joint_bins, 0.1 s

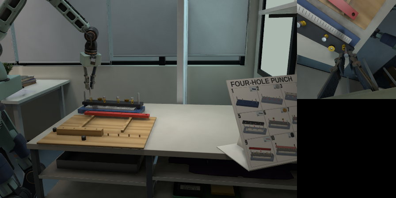R joints -8 31 3 106 16 49 58, 461 151 151, -14 22 -97, -85 -52 1, 14. Torso joints 391. Base. Camera 684 -1317 439, 6 97 -25, 100 -7 -2

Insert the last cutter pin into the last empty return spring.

127 129 129 127 128 127 130 0 128 128 128 128
